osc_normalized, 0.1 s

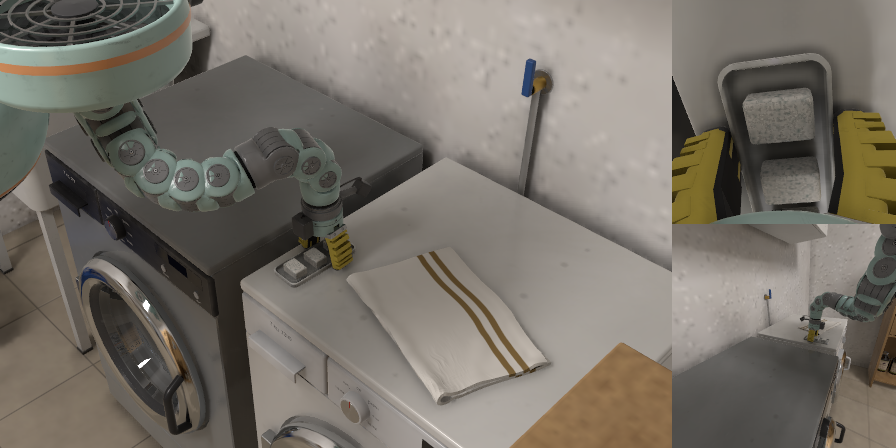R 518 -230 13, 7 1 -100, 0 -100 -1, 55. Camera -248 -1064 958, 54 57 -62, 72 -69 -1

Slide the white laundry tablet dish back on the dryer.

[0.085, 0.000, 0.000, 0.000, 0.000, 0.000, -0.08]
